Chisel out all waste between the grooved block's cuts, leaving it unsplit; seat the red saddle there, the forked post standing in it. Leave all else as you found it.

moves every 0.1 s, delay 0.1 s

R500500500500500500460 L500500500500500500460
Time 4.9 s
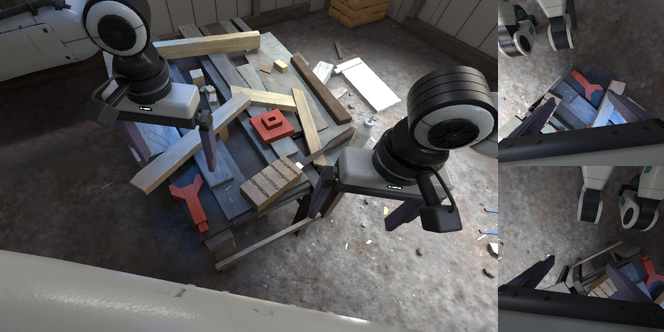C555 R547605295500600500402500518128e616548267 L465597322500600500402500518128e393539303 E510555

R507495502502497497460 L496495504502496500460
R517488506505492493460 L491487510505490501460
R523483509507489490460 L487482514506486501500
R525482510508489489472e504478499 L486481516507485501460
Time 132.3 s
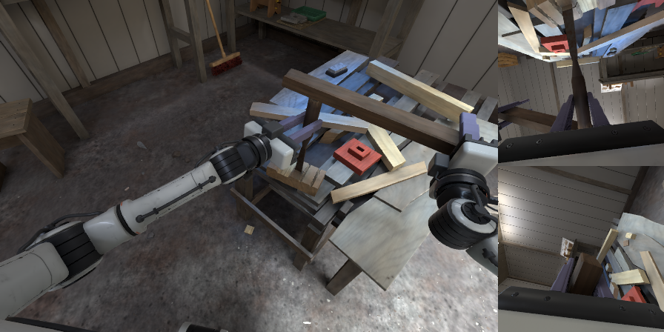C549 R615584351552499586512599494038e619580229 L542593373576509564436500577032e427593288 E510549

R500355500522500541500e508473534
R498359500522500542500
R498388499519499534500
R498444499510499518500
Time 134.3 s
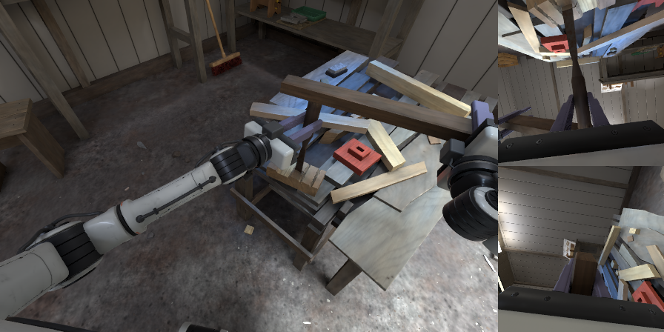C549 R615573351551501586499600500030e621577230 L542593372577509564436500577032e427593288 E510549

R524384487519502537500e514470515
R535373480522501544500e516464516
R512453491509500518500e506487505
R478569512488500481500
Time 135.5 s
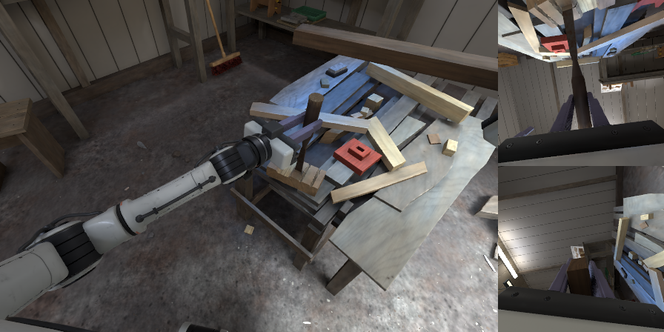C549 R622538347554502584465592520039e625569235 L542593372576509564436500577032e427592288 E510549

R472605518483501470500
R474656517474500454500e483539480
R488650505474500454500e485531480
R498540498494499487500e497507492
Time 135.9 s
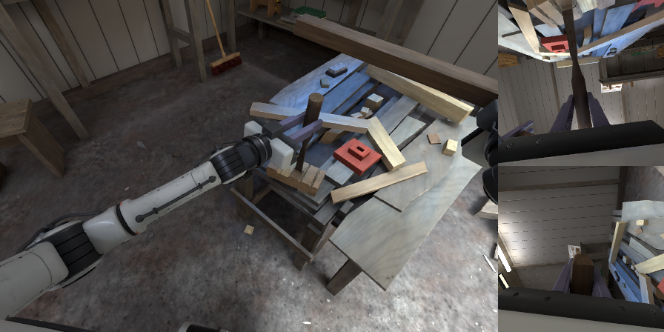C549 R617564350554501584491599504035e622575231 L542593372576509564436501577032e427592288 E510549

R496426499512499523500e508485510
R495433501509499519500e506487512
R493519502495499495500e497505500
R497551502492500488500
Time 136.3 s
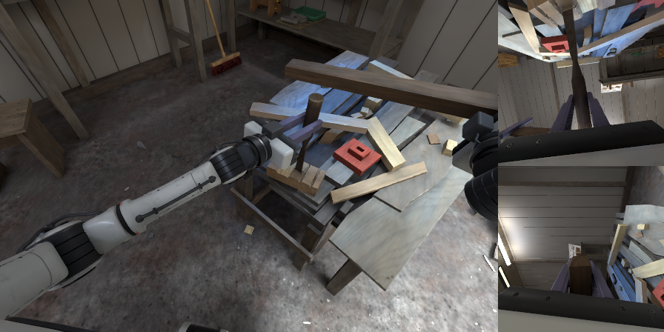C549 R616559350554499584489599508035e622575233 L542593372576509564436501577032e427593288 E510549

R498526501496500493500
R499502500
hold
R500499500500500501500
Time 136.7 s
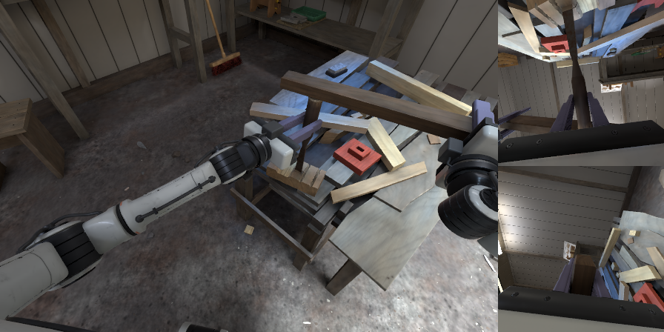C548 R615572350554500584500600500030e620578231 L542593372576509564436501577032e427592288 E510549

R500460500507500511500 L500504500
R500412500515500526500
R499385500519499537500e502480536
R497387499520498538500e494477549
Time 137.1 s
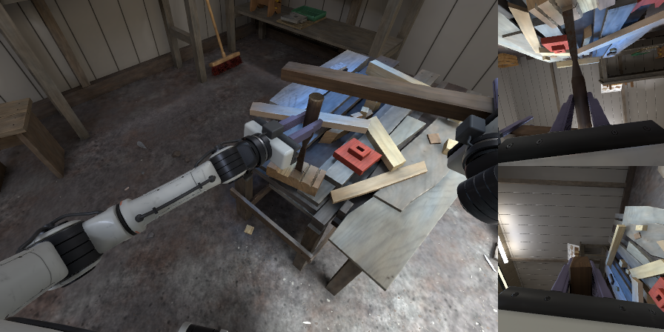C549 R615555350554500584485598510036e621575235 L542593372576509564436500577032e427592288 E510549

R498420499515499528500e491484541
R499464500507499514500e493493522
R501530501496500493500e504510483
R501589501487501474500e512520451
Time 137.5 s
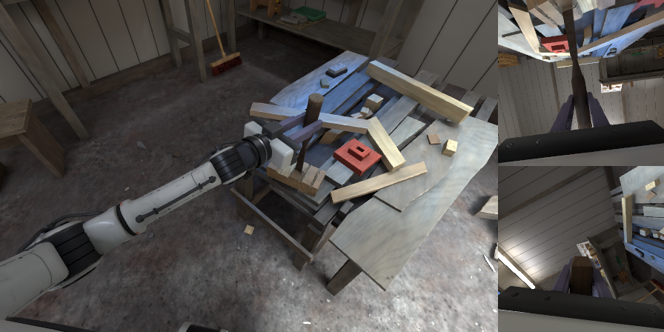C549 R614521350552503586450582527033e619568250 L542593372576509564436500577032e427593288 E510549

R500627501480500463500
R501640500477500459500
R499636499477500461500
R498538499494500491500e497506495
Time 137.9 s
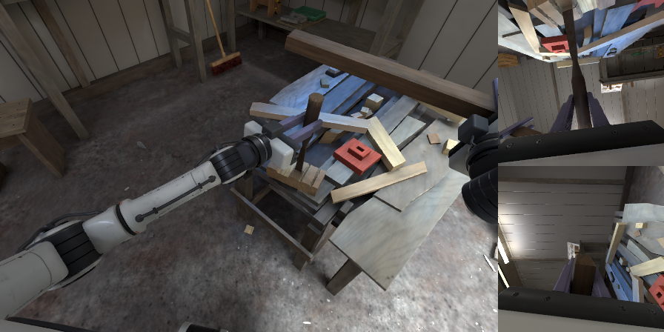C548 R615569350553500585497600502030e621577231 L542593372576509564436500577032e427592288 E510549

R499421500511500521500e511481512
R500359501520500536500e510473530
R499361500521499539500e499477547
R499375499520500537500e489477560
